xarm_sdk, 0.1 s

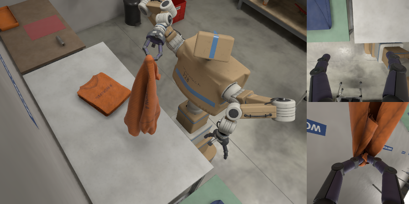R 396 -62 752, 81 54 -20, -58 79 -21, 1, tips 0 6 142, 0 24 145. L 259 373 360, 0 0 -100, 0 -100 0, 126, tips 0 75 146, 0 -74 147. Base. Camera 888 606 1558, -36 -45 -82, -80 60 3
right.set_servo_cartesian([396.1, -61.7, 752.0, -133.5, 72.9, -98.5])
right.set_gripper_position(8)
right.move_thumb(0.0, 6.1, 142.4)
right.move_index(0.0, 23.9, 145.4)
left.set_servo_cartesian([258.5, 373.0, 359.9, 179.9, 0.1, 0.0])
left.set_gripper_position(850)
left.move_thumb(0.0, 74.6, 146.0)
left.move_index(0.0, -74.1, 146.5)
base.move(0.0, 0.0, 0.0)

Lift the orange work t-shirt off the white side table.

right.set_servo_cartesian([395.6, -60.8, 788.6, -119.7, 75.3, -84.7])
right.set_gripper_position(0)
right.move_thumb(0.0, 29.8, 123.9)
right.move_index(0.0, -18.7, 121.7)
left.set_servo_cartesian([258.4, 373.0, 360.0, 180.0, 0.1, 0.0])
